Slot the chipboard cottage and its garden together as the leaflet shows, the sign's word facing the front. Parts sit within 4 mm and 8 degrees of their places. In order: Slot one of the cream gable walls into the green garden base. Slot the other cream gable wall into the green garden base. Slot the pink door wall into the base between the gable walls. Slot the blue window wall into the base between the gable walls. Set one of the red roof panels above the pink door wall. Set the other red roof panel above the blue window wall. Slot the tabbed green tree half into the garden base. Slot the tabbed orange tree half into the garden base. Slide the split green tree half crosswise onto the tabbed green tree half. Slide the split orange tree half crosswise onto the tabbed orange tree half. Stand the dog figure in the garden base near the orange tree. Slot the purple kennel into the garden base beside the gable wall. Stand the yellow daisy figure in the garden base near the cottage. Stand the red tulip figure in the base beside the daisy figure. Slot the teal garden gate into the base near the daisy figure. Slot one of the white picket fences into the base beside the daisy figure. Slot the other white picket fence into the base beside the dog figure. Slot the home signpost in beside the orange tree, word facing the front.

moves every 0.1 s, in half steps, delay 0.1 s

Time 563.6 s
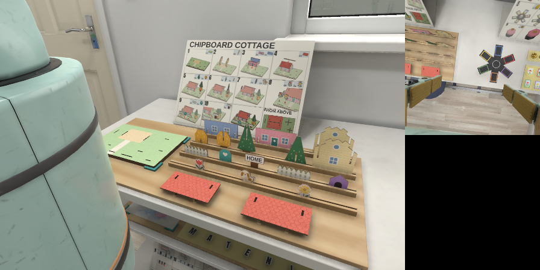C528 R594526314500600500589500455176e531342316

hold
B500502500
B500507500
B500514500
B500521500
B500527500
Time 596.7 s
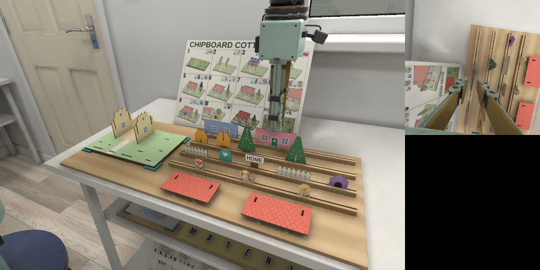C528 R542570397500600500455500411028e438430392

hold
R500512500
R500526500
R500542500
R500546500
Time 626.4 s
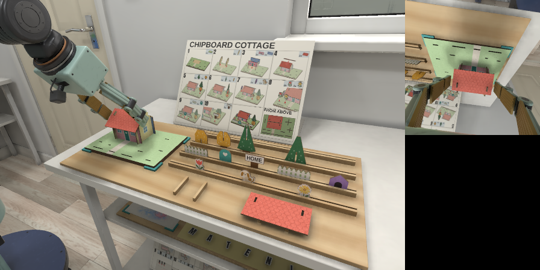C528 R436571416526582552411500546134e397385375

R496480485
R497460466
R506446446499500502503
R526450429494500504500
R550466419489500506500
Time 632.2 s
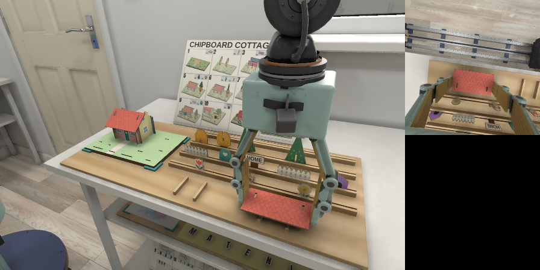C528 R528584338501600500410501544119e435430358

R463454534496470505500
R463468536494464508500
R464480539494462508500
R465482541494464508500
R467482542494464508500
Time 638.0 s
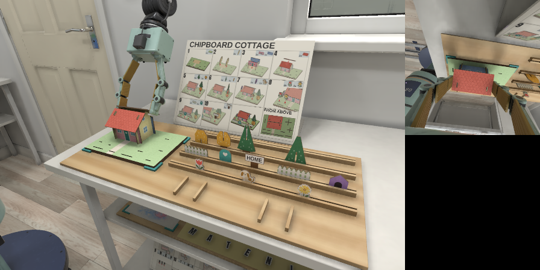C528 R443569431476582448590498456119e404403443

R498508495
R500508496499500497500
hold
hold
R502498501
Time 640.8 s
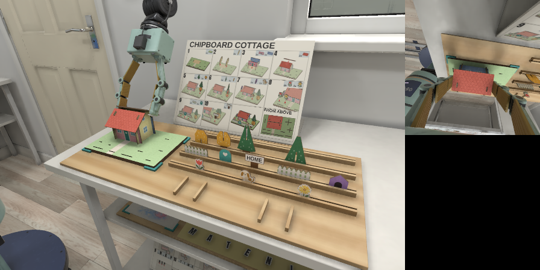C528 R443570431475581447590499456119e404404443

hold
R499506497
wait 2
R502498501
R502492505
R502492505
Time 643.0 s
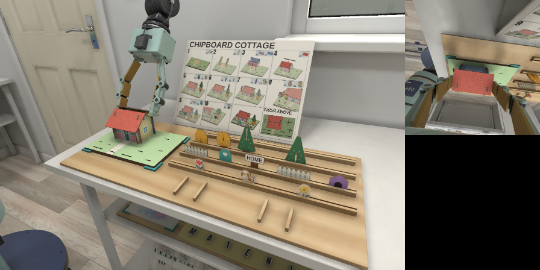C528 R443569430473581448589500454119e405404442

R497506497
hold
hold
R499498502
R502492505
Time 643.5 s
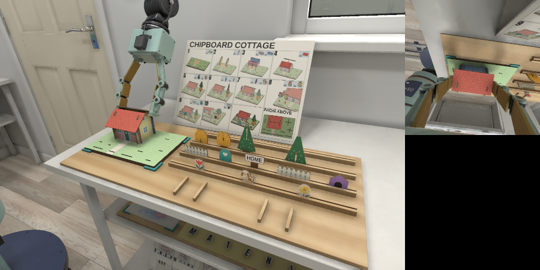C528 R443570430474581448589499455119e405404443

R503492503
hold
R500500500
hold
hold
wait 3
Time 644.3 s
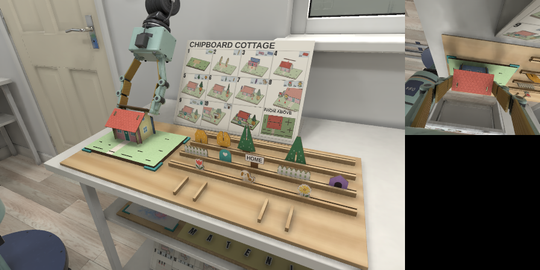C528 R443568431473581448589500454118e405404442

hold
R499504497500498500500
R498506495503498499500
R498506495
R499504497
hold
R497500501
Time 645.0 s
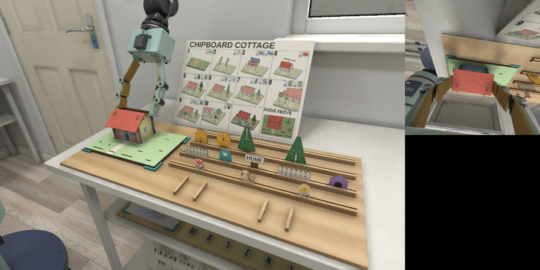C528 R443570430474582449589500455119e405403442

R498502499
R499504497
hold
hold
hold
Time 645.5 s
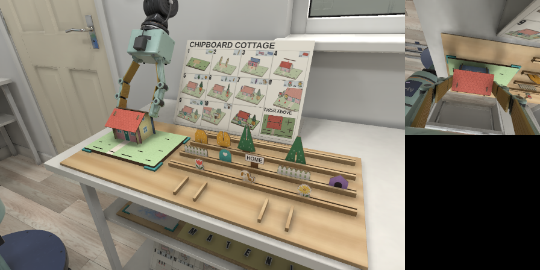C528 R442570430474582449589500455118e405404442

R501504498
R500506496498498499500
hold
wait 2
R498502499500500500515
hold
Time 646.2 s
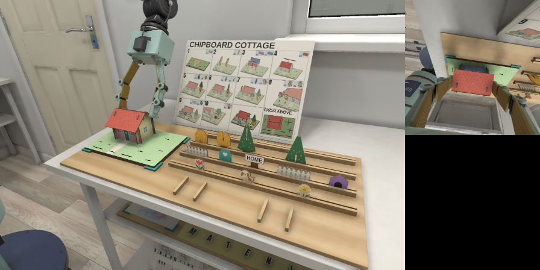C528 R442571429475582448590500456119e405404442

hold
hold
hold
hold
R503494503
R506482511
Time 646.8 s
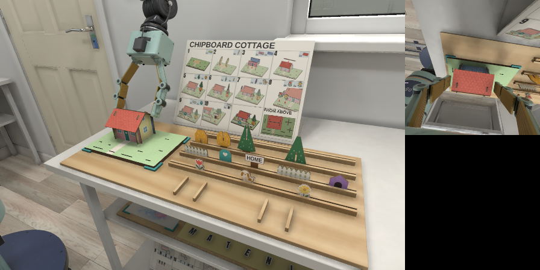C528 R442571429475582448590500456134e405404442

R515466520500506496460
R528452525503514488460
R543454516503522482460
R554468497504528480460
R561486478504532480460
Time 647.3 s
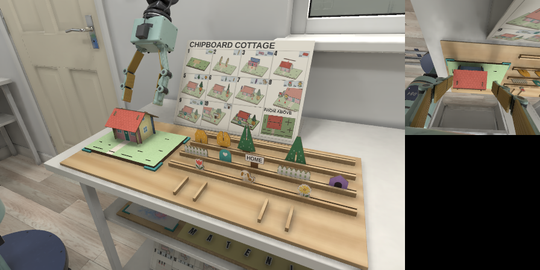C528 R448562434477584452585493448115e401399440

R563496466505532478460
R562502461505532478460
R560504461505532478460
R560504461507532479470
R559504460507530479500
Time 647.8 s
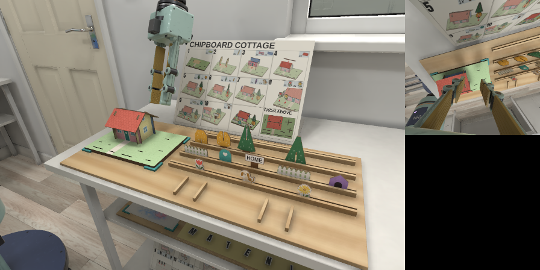C528 R464560426479590462563482424043e406399428

R559504458507532479500
R559504460507532479500
R559502460507532479500
R559502460508534482500
R560502461508534482500
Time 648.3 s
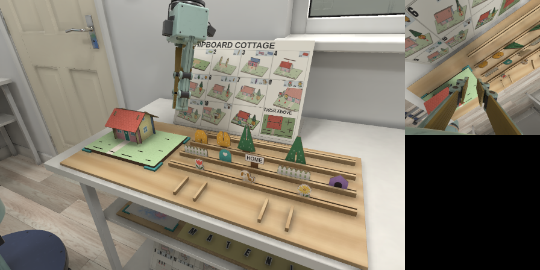C528 R480561415485595473534479408028e410399416

R560502461507534483500
R560498462509534484500
R560500461509534484500
R560500462511534485500
R561500465510536487500
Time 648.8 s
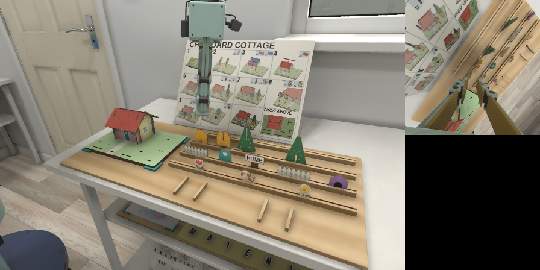C528 R496561404491598484499484401028e415401404

R563498464510536487500
R563498466512534488500
R561498465512534488500
R563502466511532489500
R555504473508524492500
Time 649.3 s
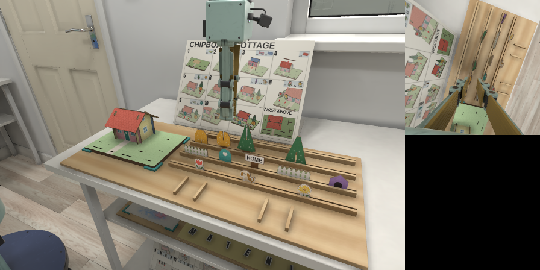C528 R511560396496600495469494405028e421406393

R541508481504514495500
R524510491
R511506496
hold
hold
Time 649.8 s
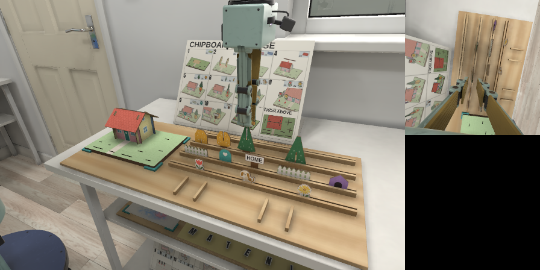C528 R522562390498600500455499411028e425411389

R500500500501500498500
hold
R500500500
hold
hold
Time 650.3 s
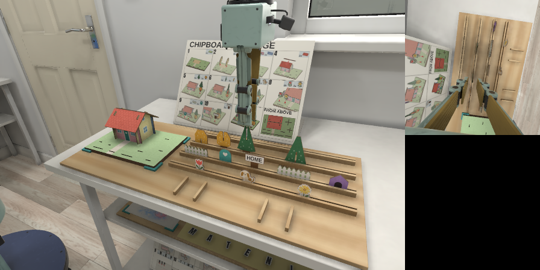C528 R522562390500600500455500411028e425411388

hold
R500514500
R500528500
R500546500
R500552500
R500544500
R500526500
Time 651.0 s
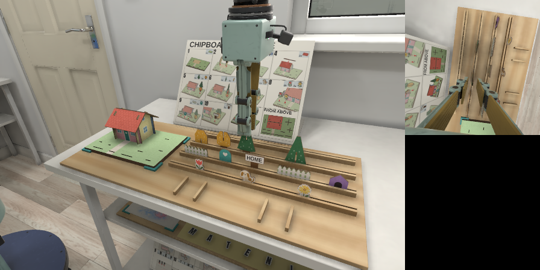C528 R522570390499600500455500411028e428415388

R500508500
hold
hold
R500500500500500500472
hold
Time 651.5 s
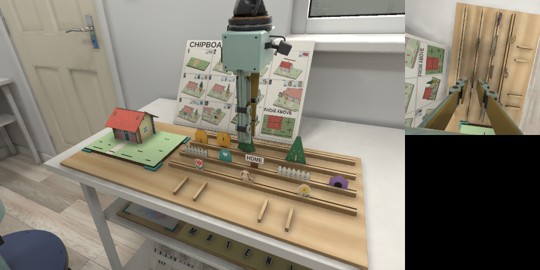C528 R522574390500600500455500411028e429416389

hold
hold
hold
hold
hold
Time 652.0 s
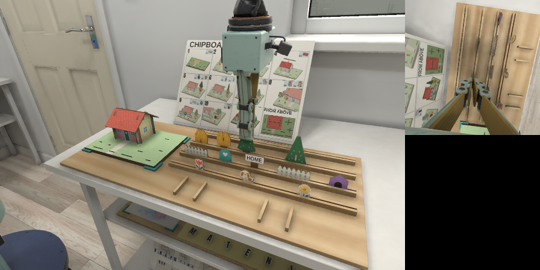C528 R522574390500600500455500411002e429417389

hold
R500486500
R498470499
R490446498
R478432499
R452428506
R426440514
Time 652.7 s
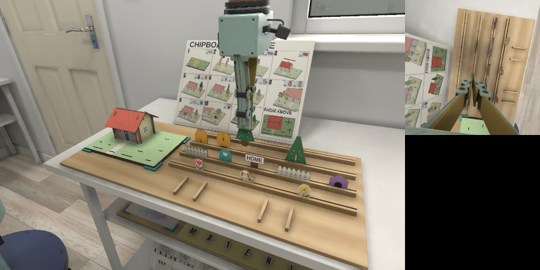C528 R520564390500600500455501411002e424410388

R407458523
R402474532
R401490538
R400496540
R401504543
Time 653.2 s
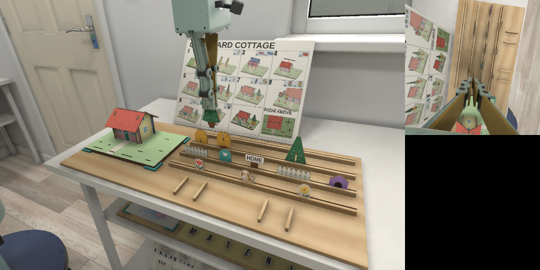C528 R499554396502600500455501411002e406392392

R402510547
R407520549
R414530553
R435548546
R455558535
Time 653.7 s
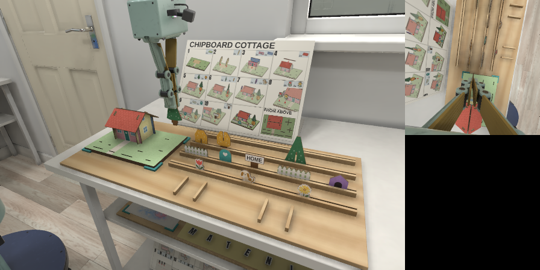C528 R474557408501600500455500411002e395383399

R477552518
R492536508
R499518502
hold
hold
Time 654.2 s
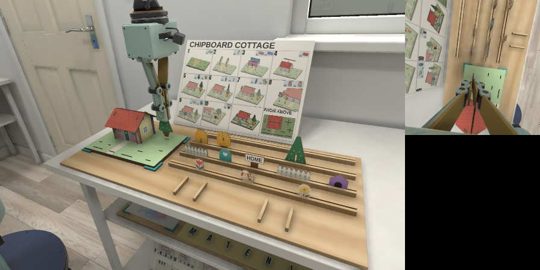C528 R465569414499600500455500411002e400387403

hold
hold
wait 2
R500508500
R500516500
R500514500
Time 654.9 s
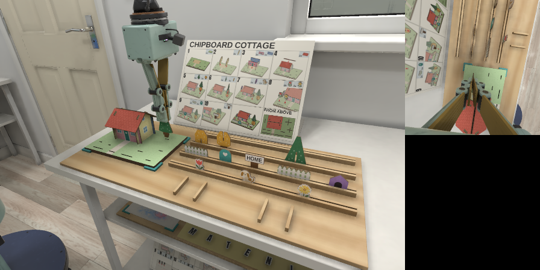C528 R465569414500600500455500411002e400387403

R498506499
R499500497
R499502497
R500504500
R501506503
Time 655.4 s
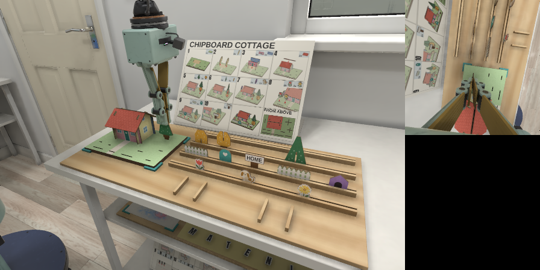C528 R465571414500600501455500411002e401388403

R501508503
R500508500
hold
hold
R500500500500500500510
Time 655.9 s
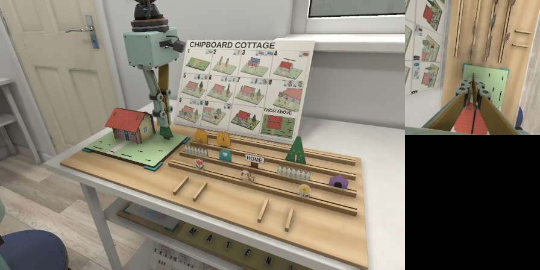C528 R465573414500600500455500411002e402389403

R500500500500500500503
hold
R500488500
R500472500
R500446500
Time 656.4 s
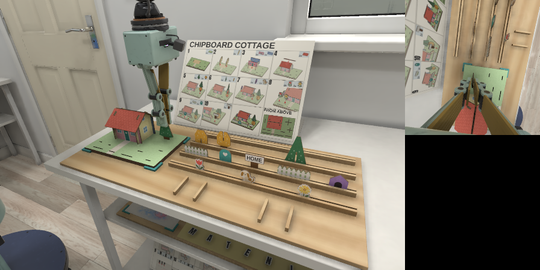C528 R465572414499600500455500411008e402389403

R502430501500500500520
R511430496
R524446491
R550476480
R573502472
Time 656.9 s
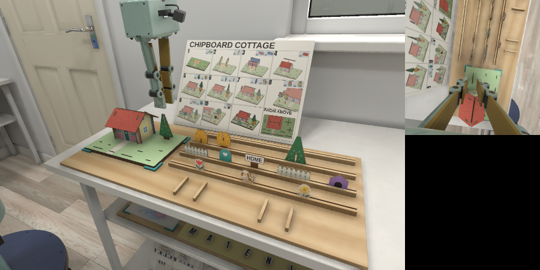C528 R468557413501600501455501411027e392381401

R590528467
R593538466
R594542464
R592542463
R587540465
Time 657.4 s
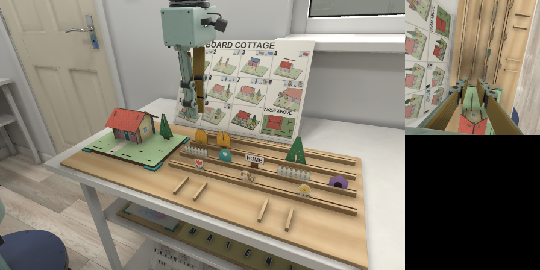C528 R492563404498600501455500411028e408394397

R578536470
R558526477
R535516485
R516506494
hold
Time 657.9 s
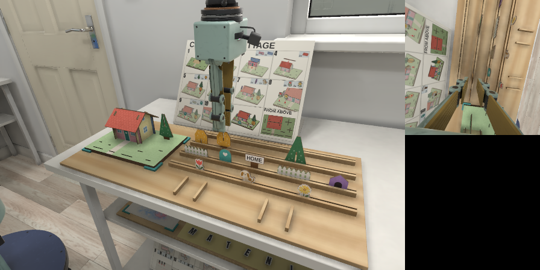C528 R507569398498600501455500411028e421406393

R500502500
hold
hold
hold
hold
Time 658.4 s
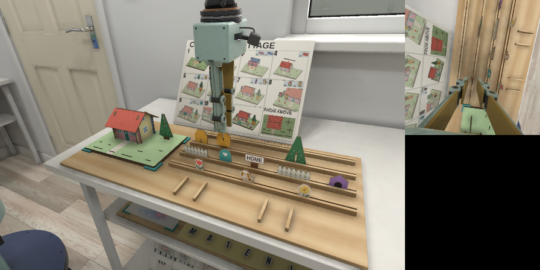C528 R508569398500600501455500411028e420406393

R500512500
R500528500
R500544500
R500548500
R500540500
R500526500
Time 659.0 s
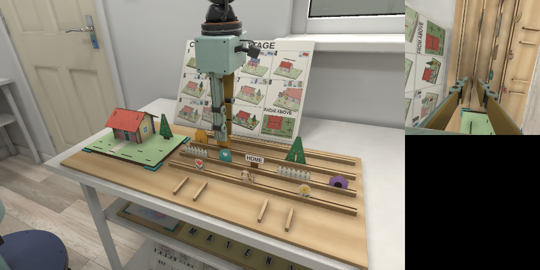C528 R508577398499600500455500411028e424410393

R500510500
hold
hold
R498500499500500500472
hold
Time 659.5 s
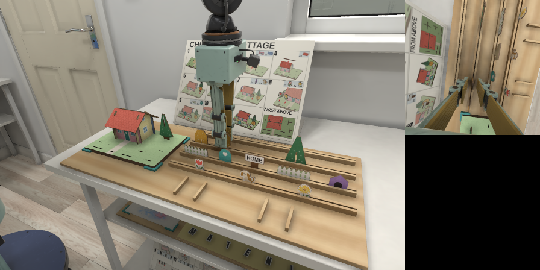C528 R508581398500600500455500411028e426412393

R500500500
hold
hold
hold
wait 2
R500488500
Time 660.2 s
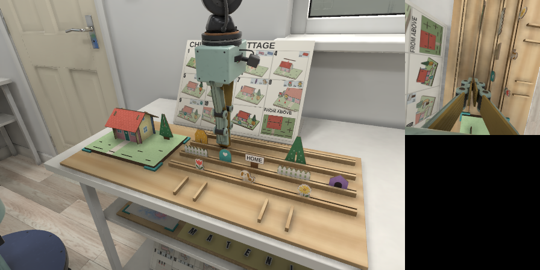C528 R508581398500600500455500411002e426412393

R500476500
R496460500
R489454500500500500500
R466452498
R438458497
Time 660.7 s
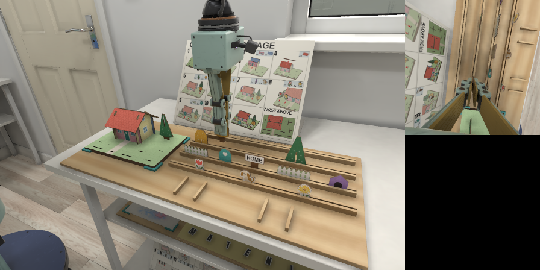C528 R506572398500600500455501411002e422407393

R414464498
R403474498
R400486499
R399494498
R400504499
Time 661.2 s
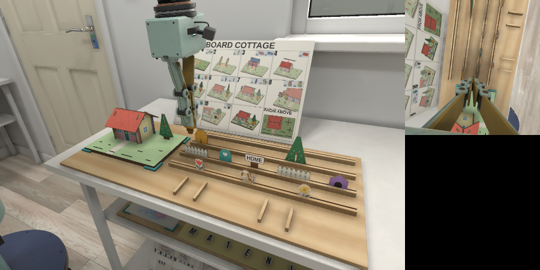C528 R485566397502600501455502411002e406392392

R406516501
R429534502
R453544504
R480542502
R493530501
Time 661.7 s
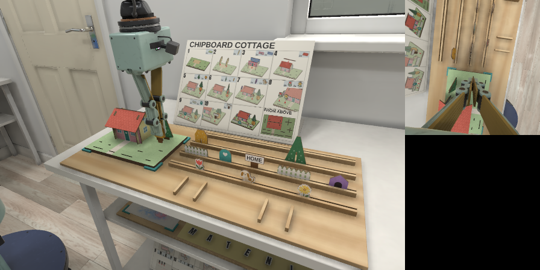C528 R463573397501600500455501411002e400387393

R500516500
R500506500
R500500500500500500500
hold
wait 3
R500510500
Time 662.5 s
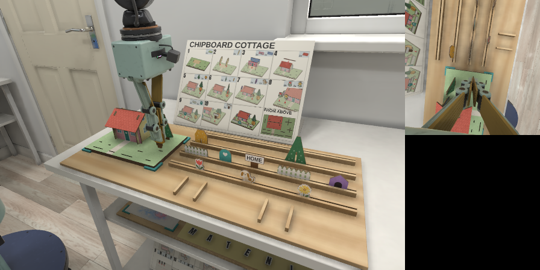C528 R463576398500600500455500411002e404389393

R500518500
R500516500
R498506499
R499502497
hold
